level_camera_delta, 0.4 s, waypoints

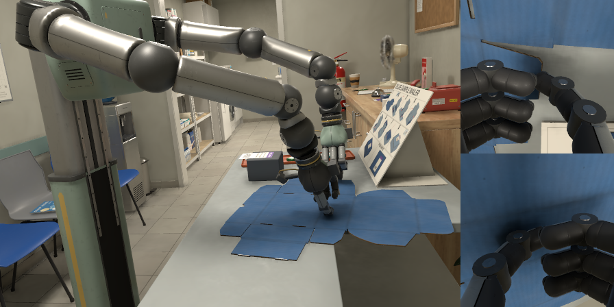R 209 376 917, 32 92 23, 29 -33 90, 0, tips 0 2 144, 23 11 108, 0 11 108, -23 11 108. L 288 349 1115, 5 99 -14, 39 11 91, 0, tips 0 6 148, 23 -11 108, 0 -11 108, -23 -11 108. Base. Camera 393, -2 22 97, 99 10 0

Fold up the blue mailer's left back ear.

R499508500499500501509t500483508i500500501m500500500r500500501 L494482484510500496500t500485492i500500501m500500500r500500501 B500500500
